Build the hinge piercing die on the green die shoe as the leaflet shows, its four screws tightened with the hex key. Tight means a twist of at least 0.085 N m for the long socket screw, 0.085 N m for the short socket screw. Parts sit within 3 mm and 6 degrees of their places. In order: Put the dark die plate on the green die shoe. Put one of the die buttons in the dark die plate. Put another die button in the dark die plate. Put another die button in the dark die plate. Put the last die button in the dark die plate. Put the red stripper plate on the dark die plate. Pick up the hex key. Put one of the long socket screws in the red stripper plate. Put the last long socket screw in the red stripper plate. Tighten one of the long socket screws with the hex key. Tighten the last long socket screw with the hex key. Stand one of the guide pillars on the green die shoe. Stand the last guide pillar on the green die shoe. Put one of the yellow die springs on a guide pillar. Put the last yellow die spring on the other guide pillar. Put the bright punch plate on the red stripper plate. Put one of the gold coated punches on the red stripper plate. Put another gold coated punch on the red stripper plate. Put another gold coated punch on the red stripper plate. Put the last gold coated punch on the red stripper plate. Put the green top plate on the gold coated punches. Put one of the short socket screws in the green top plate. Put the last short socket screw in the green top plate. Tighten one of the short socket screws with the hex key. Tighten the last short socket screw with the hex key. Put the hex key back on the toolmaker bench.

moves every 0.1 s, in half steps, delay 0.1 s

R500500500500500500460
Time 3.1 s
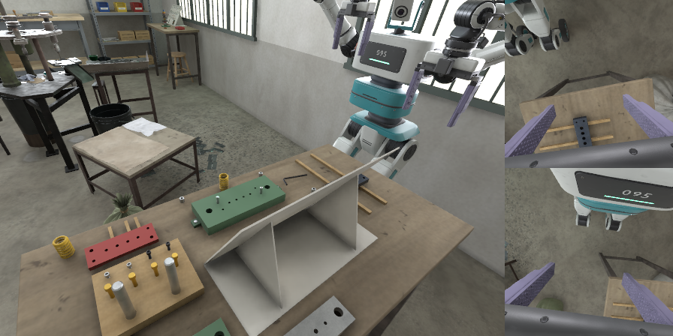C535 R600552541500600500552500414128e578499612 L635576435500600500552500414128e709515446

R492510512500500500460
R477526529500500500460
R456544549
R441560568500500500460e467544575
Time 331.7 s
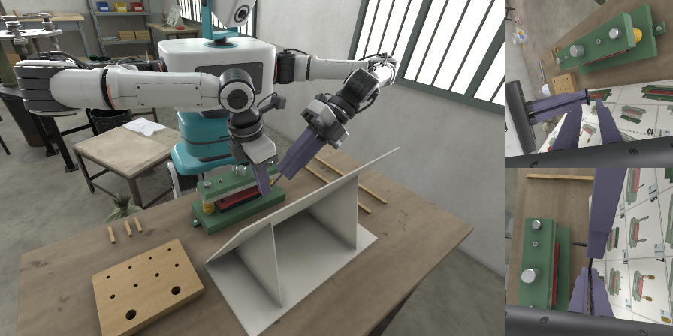C535 R511602372526596513545500410004e418538358 L522591377438571467563570532026e603550463

R511474516491468494500 L561476542
R523470538484442489500 L561500546
R539484568477420484500 L555532547
R551500586472406481500 L544546541
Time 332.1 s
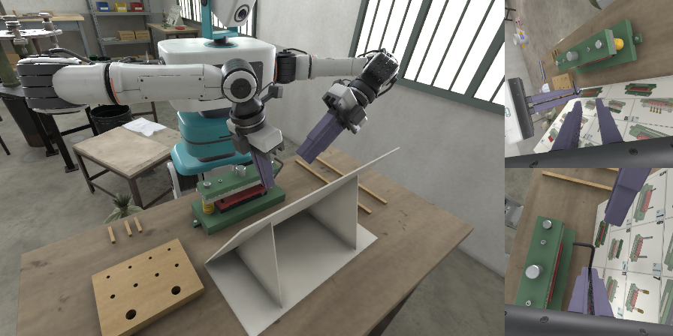C535 R513598376528595513564492424004e420537358 L534586386438571466563570532026e606550476

R554512594470400479500e557506502 L532540529
R554518594467398478500 L517524517
R552520594465398478500
R552522594463400478500
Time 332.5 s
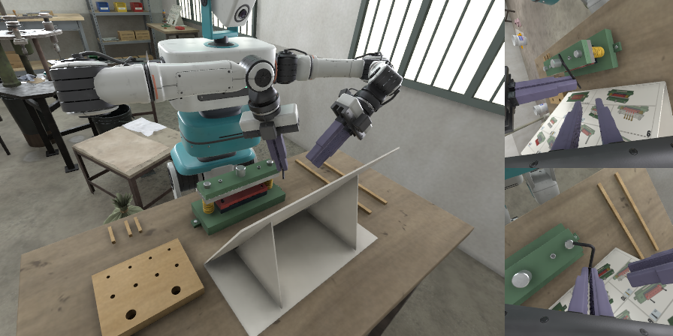C535 R525600396532594513595469491004e433538359 L541594392438571467563571532026e607554486

R554526592463400476500
R551536588461400477500e573512523
R548546585459402477500e575512529
R545558577457402477500e571520530 L500500500
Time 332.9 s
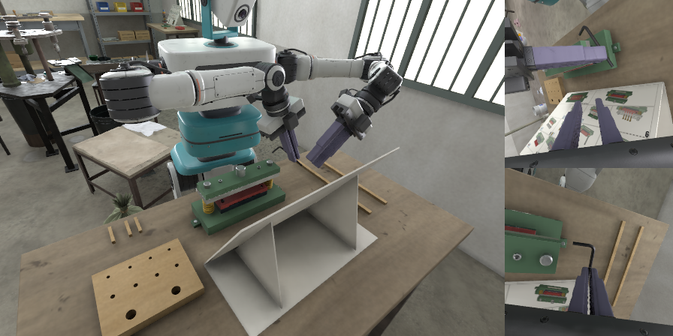C535 R536606416538592513565464567004e450541363 L541594393438571467563570532026e607554486

R539574566457402477500e560530526
R527582546459410479500e547530524
R515580526462420481500
R508570509473444487500
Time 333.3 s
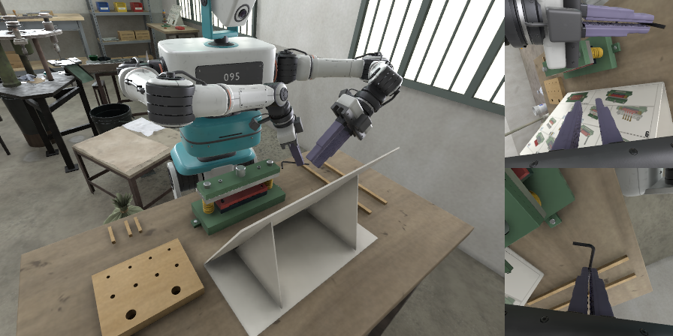C535 R544619430542590514505483598004e463547369 L541594393438571467564570532026e607554486

R503556504487474494500
R500536500
hold
R500502498
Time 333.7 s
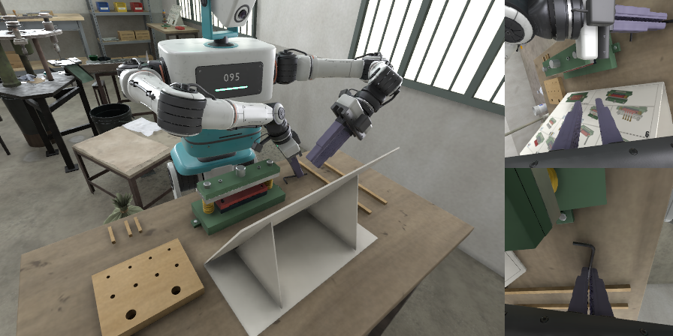C535 R545633433545588514470500595004e466552371 L541594392438571467563570532026e607554486

hold
R500500498500500500500
R500500498500500500520
hold
hold
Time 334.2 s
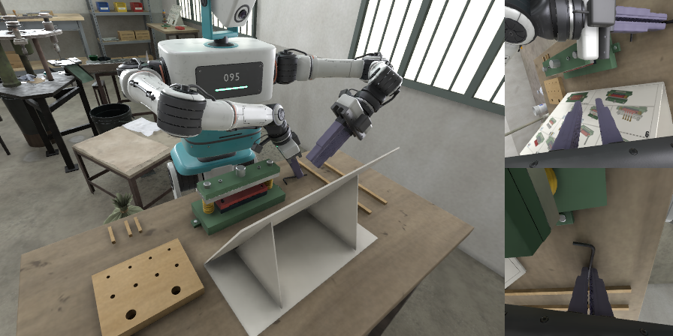C535 R545634432545588514471500596004e466552370 L541594392438571467563570532026e607555486

hold
hold
hold
R500490502
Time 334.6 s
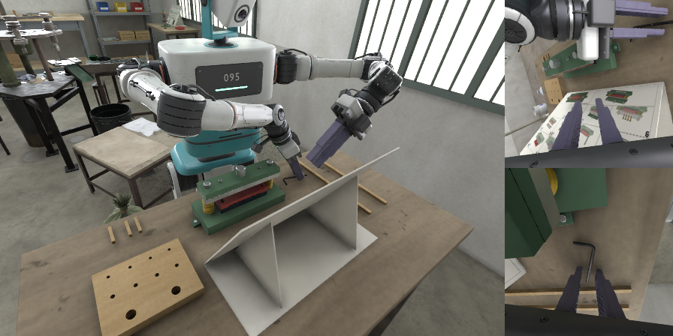C535 R545634432545588514471500596024e466552370 L541594393438571467563570532026e607555486

R500468500
R500442500
R500418500
R500406500
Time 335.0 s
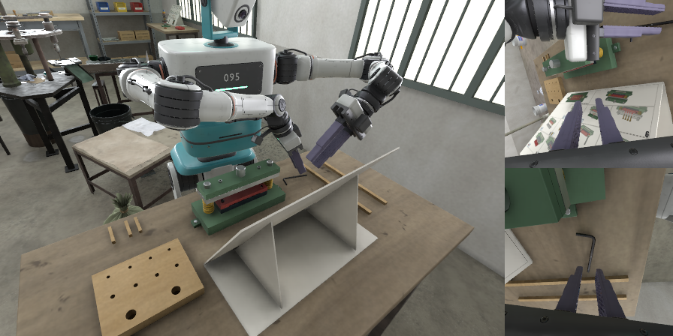C535 R545625432545588514471500596024e465548370 L541594392438571467563570532026e607555486

R500406500
R500420502
R500442500
R500466500
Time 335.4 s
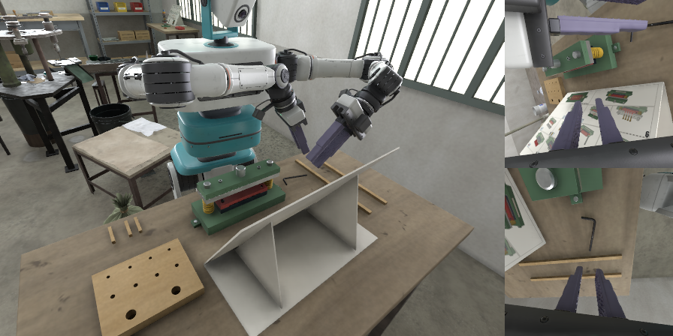C535 R545606432545588514471500596024e462537371 L541594393438571467563570532026e607555486

hold
R500498500
hold
hold
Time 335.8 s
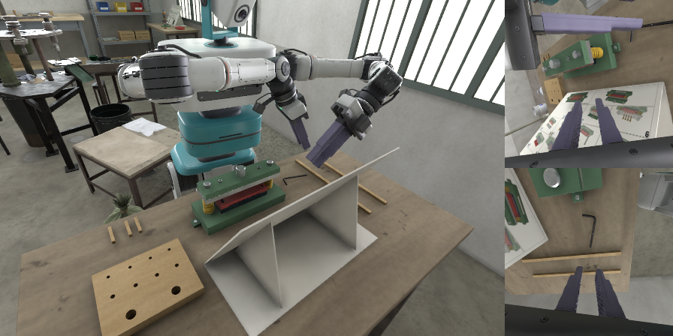C535 R545603432545588514471500596024e461535371 L541594393438571467563570532026e607555486

hold
hold
hold
hold
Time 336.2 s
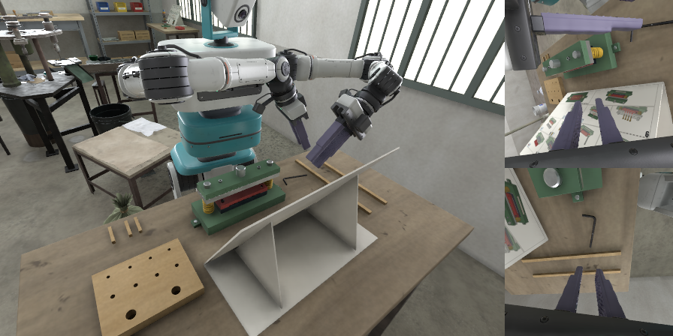C535 R545603432545588514471500596024e461535371 L541594393438571467563570532026e607555486

hold
